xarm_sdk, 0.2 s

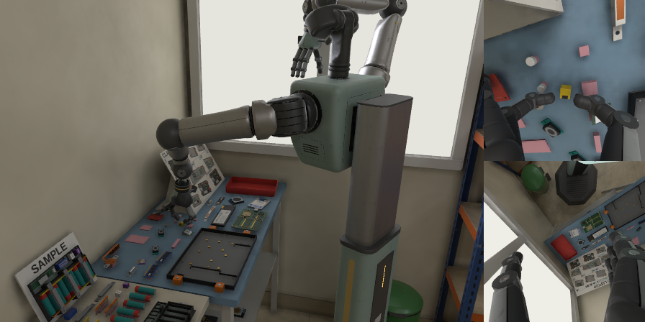R 292 -179 604, 0 0 -100, 0 100 0, 126, tips 0 -75 145, 23 74 147, 0 74 147, -23 74 147. L 563 268 19, 10 2 -100, -98 -19 -10, 25, tips 0 22 129, 23 -103 129, 0 -21 131, -23 -103 129. Base. Camera -615 1117 790, 66 -67 -34, -71 -70 0
right.set_servo_cartesian([292.2, -179.3, 603.6, 179.9, 0.0, -179.9])
right.set_gripper_position(850)
right.move_thumb(0.0, -75.3, 145.1)
right.move_index(23.0, 73.7, 146.7)
right.move_middle(0.0, 73.6, 146.7)
right.move_ring(-23.0, 73.6, 146.7)
left.set_servo_cartesian([563.2, 267.8, 18.7, -174.4, -0.1, -78.9])
left.set_gripper_position(166)
left.move_thumb(0.0, 21.8, 129.1)
left.move_index(23.0, -102.7, 128.9)
left.move_middle(0.0, -20.6, 130.8)
left.move_ring(-23.0, -102.7, 128.9)
base.move(0.0, 0.0, 0.0)

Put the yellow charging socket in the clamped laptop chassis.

right.set_servo_cartesian([292.5, -179.4, 603.6, 179.9, 0.0, -179.9])
left.set_servo_cartesian([563.5, 267.3, 12.6, -174.4, -0.1, -79.0])
left.set_gripper_position(168)
left.move_thumb(0.0, 22.5, 129.5)
left.move_index(23.0, -101.7, 129.1)
left.move_middle(0.0, -20.8, 130.9)
left.move_ring(-23.0, -101.7, 129.1)
base.move(-0.1, 0.1, 0.0)
